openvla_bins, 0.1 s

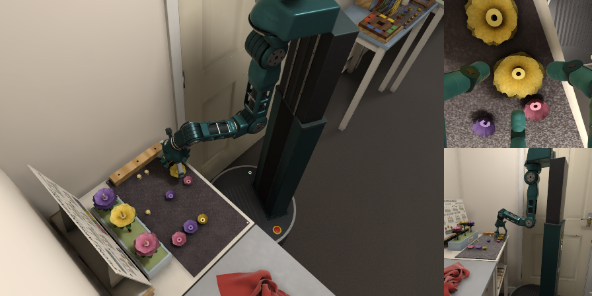R -181 74 1411, -4 58 81, 99 15 -6, 69, tips 0 -43 152, 37 22 152, -37 21 153. Base. Camera 1249, 5 -58 -81

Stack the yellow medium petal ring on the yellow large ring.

128 131 132 129 127 131 120 128 128 128 128 128 128 128 128 128 128 128 128
